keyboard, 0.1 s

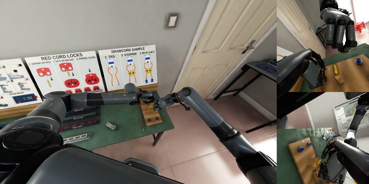R 133 560 361, -34 83 44, -87 -11 -48, 5, tips 17 31 108, 25 62 109, 6 43 74, -13 40 66. L 89 598 419, 22 97 -6, -86 17 -48, 0, tips 17 -38 107, 24 -51 109, 6 -44 64, -13 -42 57. Base. Head 15 49. Camera 1454, 0 75 66, 100 0 0

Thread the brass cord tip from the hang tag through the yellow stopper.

R> a4 f1 i2 q3
